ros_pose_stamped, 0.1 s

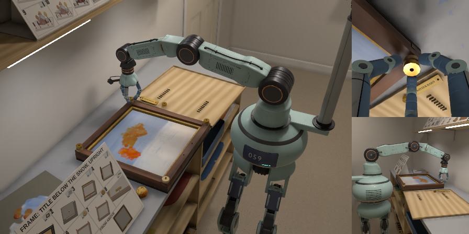R -50 -698 75, 0 2 -100, -98 -21 -1, 33, tips 0 -24 146, 22 10 146, -20 15 146. Base. Camera 1312 150 1110, -74 -32 -59, -41 91 1
pose: {position: {x: -0.0502, y: -0.6977, z: 0.0753}, orientation: {x: -0.779, y: 0.627, z: 0.005, w: 0.008}}
gripper: {position: 0.0328}
thumb: {thumb_x: 0.0000, thumb_y: -0.0239, thumb_z: 0.1460}
index: {index_x: 0.0219, index_y: 0.0102, index_z: 0.1457}
middle: {middle_x: -0.0203, middle_y: 0.0148, middle_z: 0.1462}
base: {forward: 0.0000, left: 0.0000, turn_left: 0.000}

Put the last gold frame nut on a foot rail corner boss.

pose: {position: {x: -0.0516, y: -0.6960, z: 0.0893}, orientation: {x: -0.780, y: 0.626, z: 0.005, w: 0.008}}
gripper: {position: 0.0352}
thumb: {thumb_x: 0.0000, thumb_y: -0.0254, thumb_z: 0.1463}
index: {index_x: 0.0225, index_y: 0.0119, index_z: 0.1461}
middle: {middle_x: -0.0214, middle_y: 0.0139, middle_z: 0.1465}
base: {forward: 0.0002, left: 0.0000, turn_left: 0.000}
